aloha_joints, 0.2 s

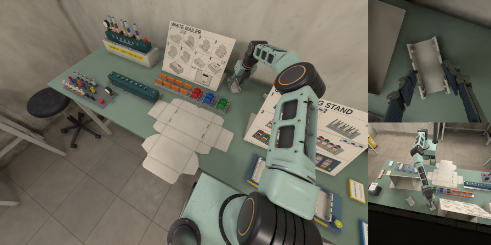R joints -2 76 38 44 -39 56 -5, 738 210 36, 18 12 -98, 55 -83 0, 55. Torso joints 401. Base. Camera -21 168 702, 45 25 -86, 48 -88 0
[-0.031, 1.335, 0.664, 0.775, -0.682, 0.978, -0.084, 0.40, 0.401, 0.000, 0.000, 0.000]

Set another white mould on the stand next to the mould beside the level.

[-0.001, 1.271, 0.693, 0.847, -0.702, 0.991, -0.045, 0.34, 0.401, 0.000, 0.000, 0.000]
